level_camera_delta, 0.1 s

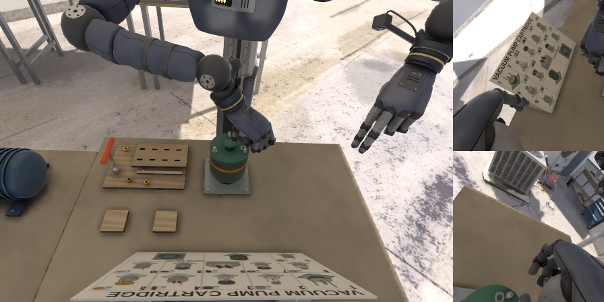R 94 473 438, 0 100 0, 94 0 -33, 17, tips 17 24 107, 18 67 108, 6 44 74, -10 41 66, -21 39 59. L 322 341 377, 0 100 0, 62 0 78, 96, tips 15 12 123, 23 -105 125, 7 -106 126, -10 -40 66, -21 -39 60. Base. Camera 1490, 5 75 66, 100 -6 0

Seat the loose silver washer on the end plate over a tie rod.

R499500505500474500498t500502499i500497499m500500498r500500498l500500500 L500500500t500500500i500499500r500500500l500500499 B500500500
